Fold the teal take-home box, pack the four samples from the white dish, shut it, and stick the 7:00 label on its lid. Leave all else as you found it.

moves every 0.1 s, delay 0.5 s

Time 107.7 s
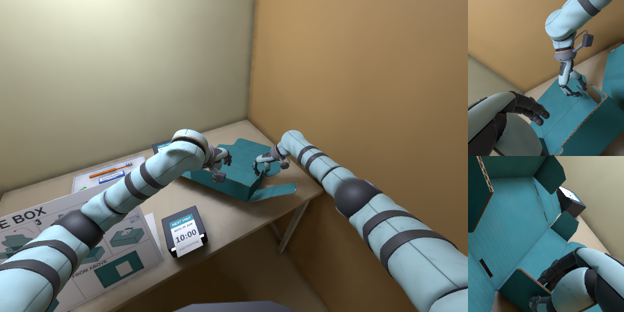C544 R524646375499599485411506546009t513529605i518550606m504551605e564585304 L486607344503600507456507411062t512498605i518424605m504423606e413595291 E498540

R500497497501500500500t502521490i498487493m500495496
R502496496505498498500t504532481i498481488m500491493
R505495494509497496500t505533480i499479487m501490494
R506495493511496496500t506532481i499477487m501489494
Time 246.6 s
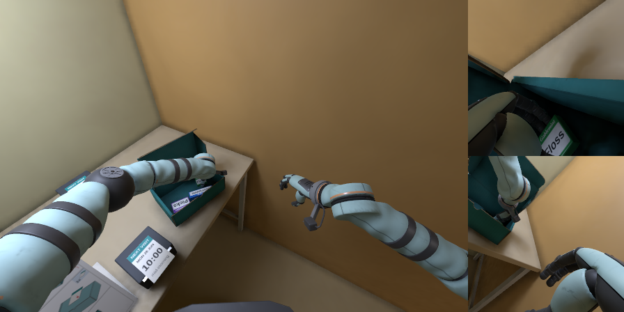C544 R537616329490597522459476588043t512511604i518567606m503567606e612597260 L459656376487599495536500407044t513493605i518436605m503437605e432576304 E498540

hold
hold
L499488499
L499470498
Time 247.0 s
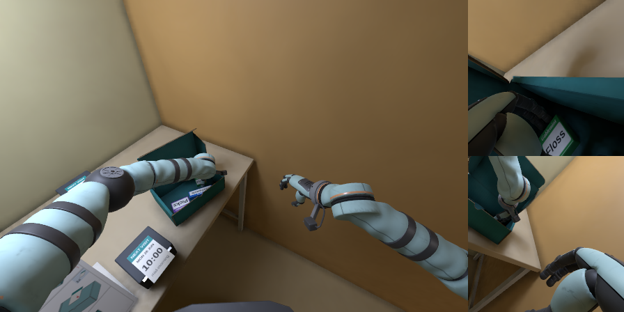C544 R537616329490597522459476588043t512511604i518567606m503567606e612597260 L459656376487599495536500407052t513494605i518430605m503428605e432576304 E498540

L500456494m500501501
L500449491m500502501e479465505
L503451482499500500500e480464503
L509459467e483469501
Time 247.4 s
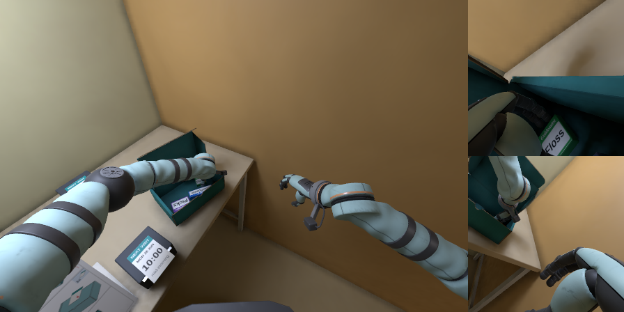C544 R537616329490597522459476588043t512511604i518567606m503567606e612597260 L459654376487599495536501407052t513493605i518429605m503427605e431575305 E498540

L507470454498499501500m500501500
L499484444498499502500
L489494439498499502500
L481496439
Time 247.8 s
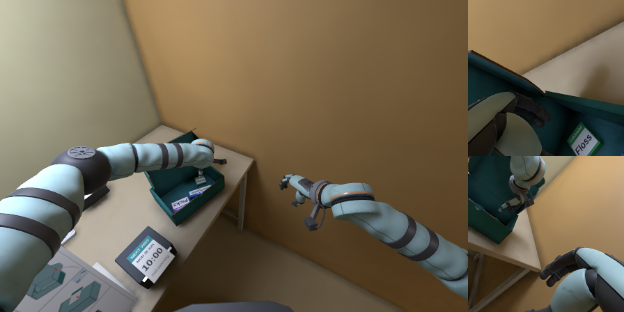C544 R537616329490597522459476588043t512511604i518567606m503567606e612597260 L460634372487599496536501407051t513492605i518429605m503428606e421560306 E498540

L472495444498498501500
L462494450498498502500
L454493457498498502500
L449491464498497501500
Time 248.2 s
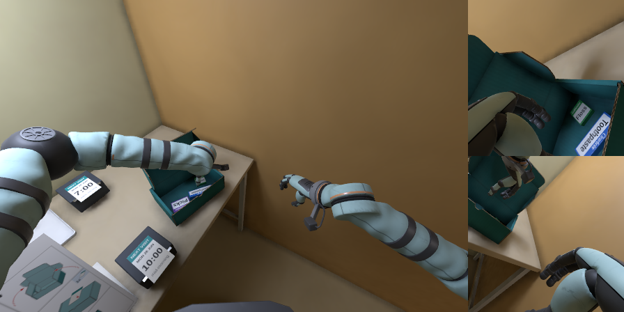C544 R537616329490597522459476588043t512511604i518567606m503567606e612597260 L458626346485599495537501407050t513492605i518429605m503429606e411551304 E498540

L444491476498495501500e458484465
L440492491498493502500
L439492502499492502500
L439493510499491501500
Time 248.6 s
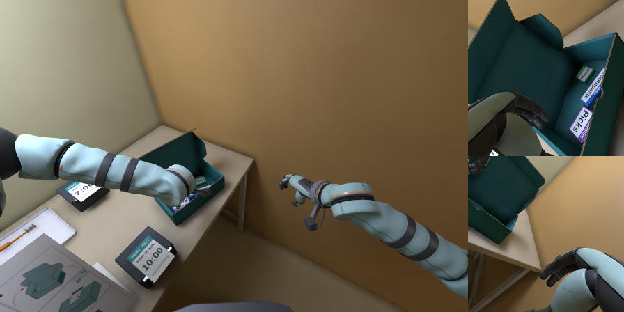C544 R537616329490597522459476588043t512511604i518567606m503567606e612597260 L444624328484598494539500408050t513492605i518429605m503429606e395545296 E498540

L439493512499490501500
L439495510500489501500
L439498507500489501500
L439500503500488502500
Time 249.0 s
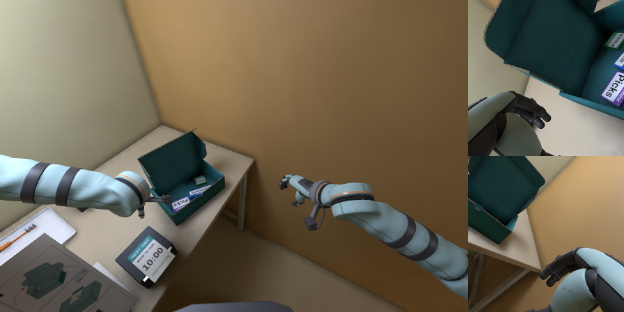C543 R537616329490597522459476588043t512511604i518567606m503567606e612597260 L415620324483598490549499413050t513492605i518429605m503429606e378540280 E498540

L439503500500487502500
L439505499500487501500e495500488
L440506496500488501500e497500492
L440507493500489501500
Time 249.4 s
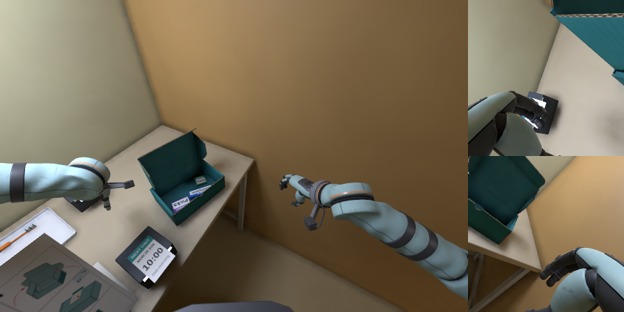C543 R537616329490597522459476588043t512511604i518567606m503567606e612597260 L392619328485598486561499421050t513492605i518429605m503429606e370538266 E498540

L442509488500490501500
L445511481500493501500
L447513477500495501500
L448513474500496501500
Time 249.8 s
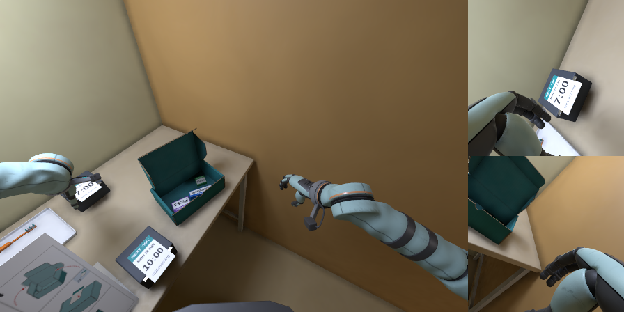C543 R538616329490597522459476588043t512511604i518567606m503567606e612597260 L364622327487598483575499434050t513492605i518429605m503429606e367538259 E498540

L450514473500496501500
L450514474500497501500
L450514474500497501500
L451515474500496501500
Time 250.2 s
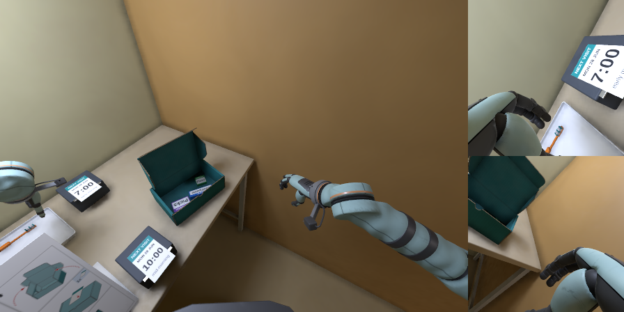C544 R538616329490597522459476588043t512511604i518567606m503567606e613597260 L339627320488597481582499443050t513492605i518429605m503429606e365540254 E498540

L459521478500497501500e502519513
L472530485e504527517
L485526493500499501500
L496513497
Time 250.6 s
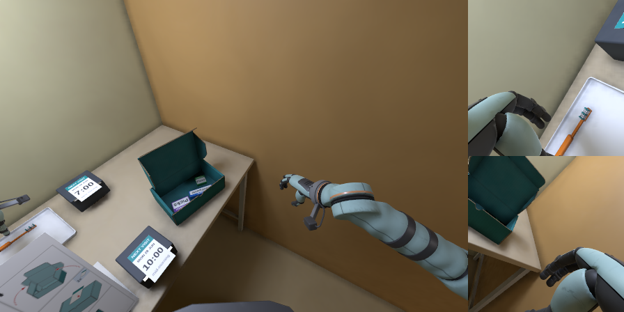C543 R538616329490597522459476588043t512511604i518567606m503567606e613597261 L316634308489597480585499448050t513492605i518429605m503429606e364544252 E498540

hold
L502498499
hold
L501504499t500495500i500505500m500505500
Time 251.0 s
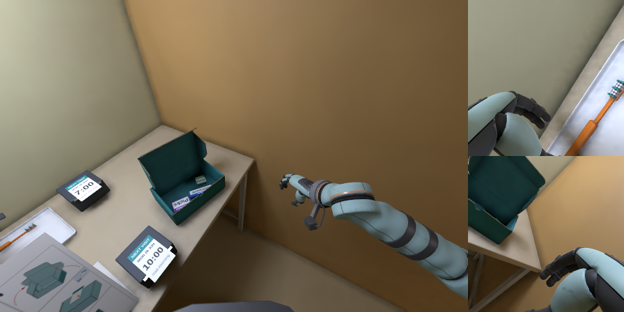C544 R538616329490597522459476588043t512511604i518567606m503567606e613597261 L302645301489597479587499451050t513492605i518429605m503429606e365554257 E498540

L501514499
L501520499i500505500m500505500
L501521498t500496500i500505500m500506500
L501516498t500496500i500505500m500506500
